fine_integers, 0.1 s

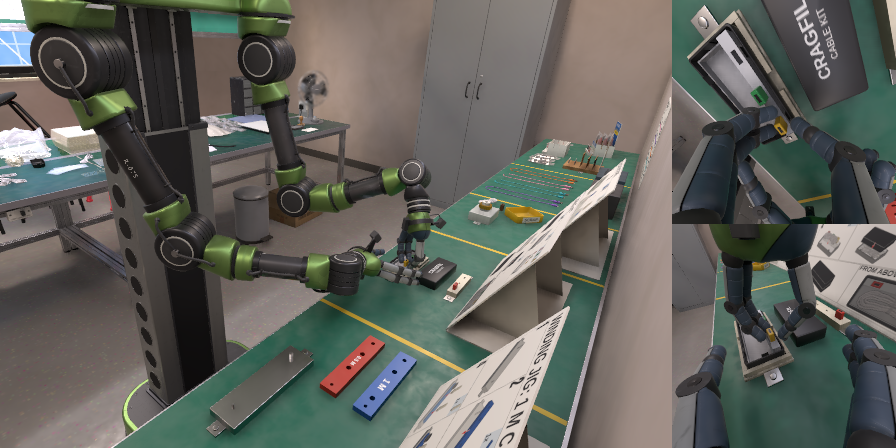R 497 273 61, 35 88 -31, 93 -37 0, 126, tips 0 -75 146, 12 74 147, -12 74 147. L 503 330 47, -9 -1 -100, 80 -59 -7, 14, tips 0 16 145, 12 -15 146, -12 -15 147. Base. Camera 902 -555 596, -54 73 -43, 79 61 5
49747,27329,6059,-17560,-11856,-12712,12610,0,-7489,14557,1152,7371,14671,-1151,7371,14671,50258,32966,4743,-27753,-14001,1383,1417,0,1593,14544,1152,-1537,14632,-1151,-1532,14665,0,0,0

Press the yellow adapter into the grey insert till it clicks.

49764,27331,6046,-17561,-11856,-12711,12610,0,-7483,14560,1152,7360,14675,-1152,7360,14675,50451,33038,6743,-27757,-14001,1388,1417,0,1584,14547,1151,-1550,14649,-1152,-1593,14643,4,10,0
